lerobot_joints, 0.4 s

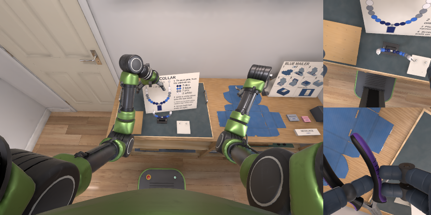R joints 25 23 98 -21 -87 -151, 567 -490 1111, 0 0 -100, -52 86 0, 5, tips 0 -12 128, 12 10 130, -12 11 130. L joints -12 21 113 35 -109 124, 560 67 1175, 16 5 -99, 10 -99 -3, 126, tips 0 75 145, 12 -74 147, -12 -74 147. Torso joints 780. Base. Camera 103 1 1769, 50 1 -87, 1 -100 0
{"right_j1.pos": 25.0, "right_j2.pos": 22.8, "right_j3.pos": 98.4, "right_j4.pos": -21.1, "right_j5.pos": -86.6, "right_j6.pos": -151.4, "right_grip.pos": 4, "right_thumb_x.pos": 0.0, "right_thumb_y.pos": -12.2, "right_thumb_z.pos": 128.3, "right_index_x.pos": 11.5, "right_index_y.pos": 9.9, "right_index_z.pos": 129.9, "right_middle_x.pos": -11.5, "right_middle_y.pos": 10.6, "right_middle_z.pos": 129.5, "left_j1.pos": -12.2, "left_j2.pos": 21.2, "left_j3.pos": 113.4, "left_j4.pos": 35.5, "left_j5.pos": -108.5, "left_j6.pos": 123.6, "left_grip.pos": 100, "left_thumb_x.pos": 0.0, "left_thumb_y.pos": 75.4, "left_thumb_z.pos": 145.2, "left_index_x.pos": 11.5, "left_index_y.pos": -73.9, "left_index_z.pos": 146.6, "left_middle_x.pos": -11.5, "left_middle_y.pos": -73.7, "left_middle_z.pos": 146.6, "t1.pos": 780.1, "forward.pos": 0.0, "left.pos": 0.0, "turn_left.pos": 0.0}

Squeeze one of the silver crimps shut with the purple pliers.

{"right_j1.pos": 24.4, "right_j2.pos": 21.2, "right_j3.pos": 99.7, "right_j4.pos": -17.9, "right_j5.pos": -85.9, "right_j6.pos": -147.6, "right_grip.pos": 0, "right_thumb_x.pos": 0.0, "right_thumb_y.pos": -7.3, "right_thumb_z.pos": 125.2, "right_index_x.pos": 11.5, "right_index_y.pos": 5.8, "right_index_z.pos": 127.9, "right_middle_x.pos": -11.5, "right_middle_y.pos": 7.0, "right_middle_z.pos": 127.7, "left_j1.pos": -12.3, "left_j2.pos": 21.1, "left_j3.pos": 113.5, "left_j4.pos": 35.5, "left_j5.pos": -108.6, "left_j6.pos": 123.7, "left_grip.pos": 88, "left_thumb_x.pos": 0.0, "left_thumb_y.pos": 62.4, "left_thumb_z.pos": 145.2, "left_index_x.pos": 11.5, "left_index_y.pos": -61.9, "left_index_z.pos": 146.6, "left_middle_x.pos": -11.5, "left_middle_y.pos": -61.7, "left_middle_z.pos": 146.6, "t1.pos": 780.1, "forward.pos": 0.0, "left.pos": 0.0, "turn_left.pos": 0.0}
